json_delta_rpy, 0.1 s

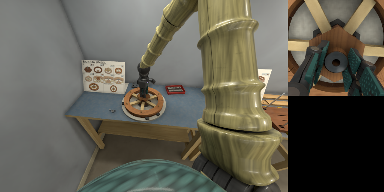R 690 -289 96, 0 0 -100, -72 69 0, 36. Base. Head -24 43. Camera 126 -35 646, 67 -30 -68, -41 -91 0

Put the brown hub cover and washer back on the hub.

{"arm": {"position": {"x": -0.1, "y": -0.6, "z": -2.5}, "grip": 0.24}}
